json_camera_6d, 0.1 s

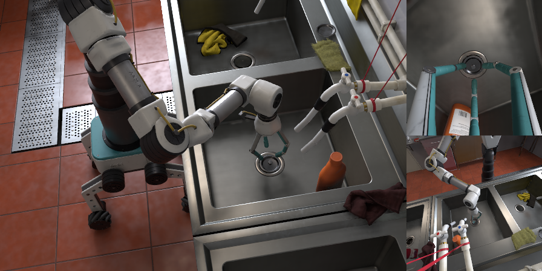R 219 56 1646, 12 58 80, 79 -55 28, 46, tips 0 -30 199, 25 15 199, -25 15 199. Base. Camera 1441, -8 -59 -81
{"arm": {"position": [0.219, 0.056, 1.646], "rotation": [-0.606, -0.595, 0.528, 0.786, -0.551, 0.281], "gripper": 0.046, "thumb": [0.000, -0.030, 0.199], "index": [0.025, 0.015, 0.199], "middle": [-0.025, 0.015, 0.199]}, "base": [0.000, 0.000, 0.000]}

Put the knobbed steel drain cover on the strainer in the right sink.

{"arm": {"position": [0.194, 0.011, 1.610], "rotation": [-0.593, -0.552, 0.586, 0.770, -0.601, 0.213], "gripper": 0.077, "thumb": [0.000, -0.047, 0.199], "index": [0.040, 0.024, 0.199], "middle": [-0.040, 0.024, 0.199]}, "base": [0.000, 0.000, 0.000]}
